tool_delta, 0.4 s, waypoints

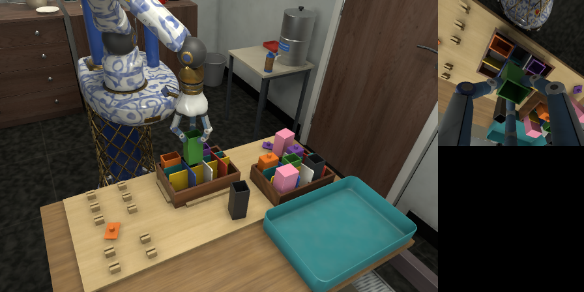R -48 558 770, 0 100 0, 87 0 50, 37, tips 0 -25 146, 24 13 146, -24 13 146. Base. Camera 758, 3 61 79, 100 -6 0

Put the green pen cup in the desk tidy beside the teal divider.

R500500510500500500485t500510496i483492493m516493493 B500500500
